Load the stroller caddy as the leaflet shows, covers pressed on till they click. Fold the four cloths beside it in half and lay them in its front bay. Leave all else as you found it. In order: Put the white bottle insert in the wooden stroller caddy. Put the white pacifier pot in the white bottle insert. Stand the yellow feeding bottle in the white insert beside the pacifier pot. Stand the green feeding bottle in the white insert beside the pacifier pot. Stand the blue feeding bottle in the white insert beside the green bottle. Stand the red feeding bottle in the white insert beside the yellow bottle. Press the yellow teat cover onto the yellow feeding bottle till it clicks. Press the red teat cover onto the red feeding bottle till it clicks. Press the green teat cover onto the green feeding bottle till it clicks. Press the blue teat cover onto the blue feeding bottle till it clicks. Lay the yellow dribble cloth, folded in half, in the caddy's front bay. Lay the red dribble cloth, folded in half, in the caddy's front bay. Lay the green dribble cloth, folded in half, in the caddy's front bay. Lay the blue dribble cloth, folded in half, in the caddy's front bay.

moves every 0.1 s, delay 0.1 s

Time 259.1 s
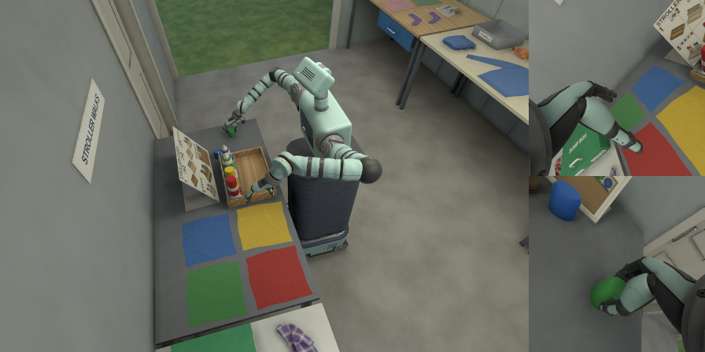C550 R424829622500600500400500493040t513512605i517564605m503565605e503752661 L482739422500600500597500523080t513510603i518411604m503410605e578698416

R501474500
R501470500
R501470499
R501469491
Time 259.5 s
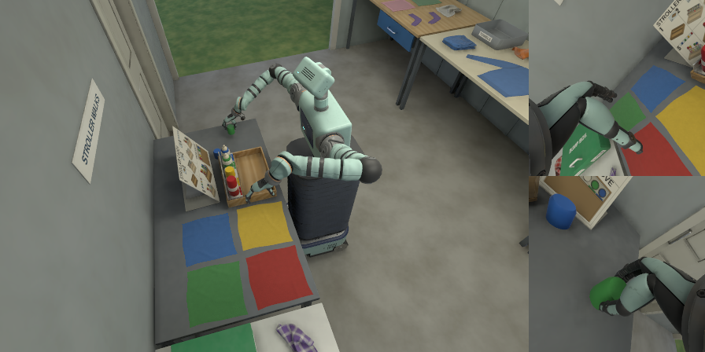C550 R424819622500600500400500493040t513512605i517564605m503565605e504743662 L482739422500600500597500523080t513510603i518411604m503410605e578698416

R501468483
R501467479
R500467479
R501468479
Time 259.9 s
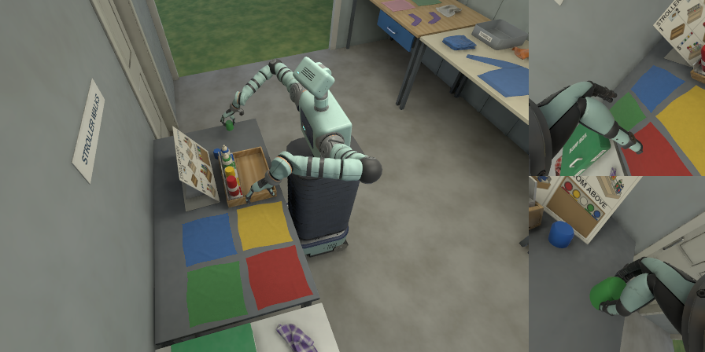C550 R424805615500600500400500493040t513512605i517564605m503565605e502738661 L482739422500600500597500523080t513510603i518411604m503410605e578698416

R501469478
R501474476500498500500
R500480474500496500500
R500483472499495500500
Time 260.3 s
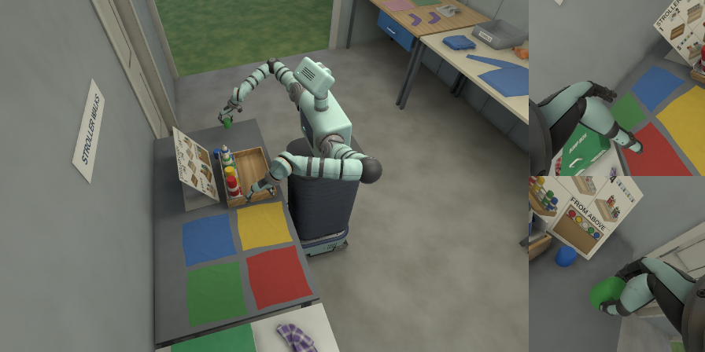C550 R424793604500600500400500491040t513512605i517564605m503565605e498738659 L482739422500600500597500523080t513510603i518411604m503410605e578698416

R500483472500495500500
R501483473500496500500
R501483473500496500500
R501483472500495500500
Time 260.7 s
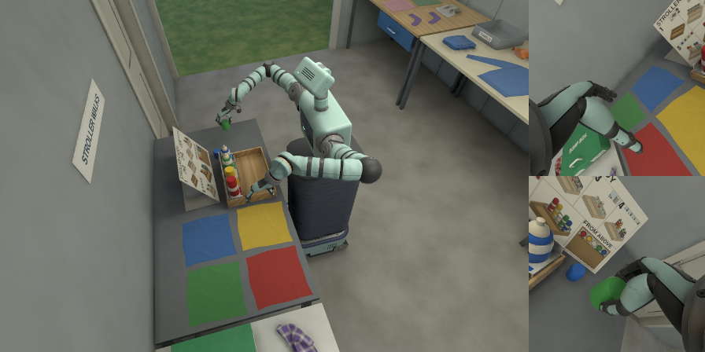C550 R423787593500600500401500485040t513512605i517564605m503565605e493740656 L482739422500600500597500523080t513510603i518411604m503410605e578698416

R501483472500495500500
R500483472499496500500
R500484472499496500500
R502489472500496500500
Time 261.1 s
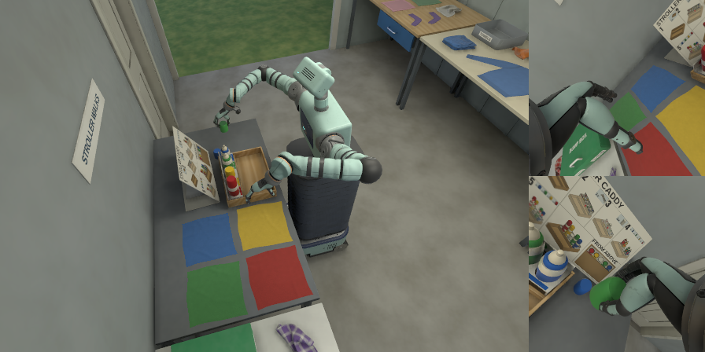C550 R423779579500600500403500478040t513512605i517564605m503565605e482742648 L482739422500600500597500523080t513510603i518411604m503410605e578697416

R503494471500497500500
R503497471499498500500
R503497470499498500500
R503497470500498501500
